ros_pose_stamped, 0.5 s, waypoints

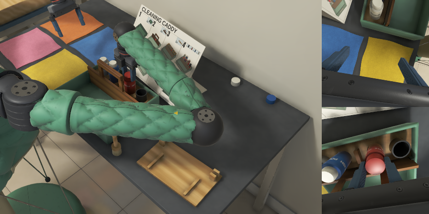R 523 -302 945, 0 0 -100, -24 -97 0, 40. L 584 37 1025, -9 -39 -92, -98 22 0, 110. Base. Camera -372 -985 1929, 59 35 -72, 51 -86 0
right_pose: {position: {x: 0.5226, y: -0.3022, z: 0.9447}, orientation: {x: 0.992, y: -0.123, z: 0.001, w: 0.001}}
right_gripper: {position: 0.0396}
left_pose: {position: {x: 0.5838, y: 0.0373, z: 1.0250}, orientation: {x: 0.611, y: -0.764, z: 0.128, w: 0.160}}
left_gripper: {position: 0.1100}
base: {forward: 0.0000, left: 0.0000, turn_left: 0.000}

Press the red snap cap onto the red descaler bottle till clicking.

right_pose: {position: {x: 0.5226, y: -0.3022, z: 0.9328}, orientation: {x: 0.992, y: -0.123, z: -0.001, w: -0.001}}
right_gripper: {position: 0.0296}
left_pose: {position: {x: 0.5840, y: 0.0371, z: 1.0250}, orientation: {x: 0.611, y: -0.764, z: 0.127, w: 0.161}}
